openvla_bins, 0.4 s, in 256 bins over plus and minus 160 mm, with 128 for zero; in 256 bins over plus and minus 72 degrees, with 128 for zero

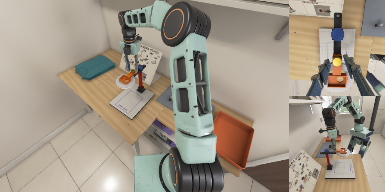R -77 -177 738, 0 63 77, 94 27 -22, 42. Base. Camera 753, 0 -63 -78

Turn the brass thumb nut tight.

128 128 128 128 127 125 77 128 128 128
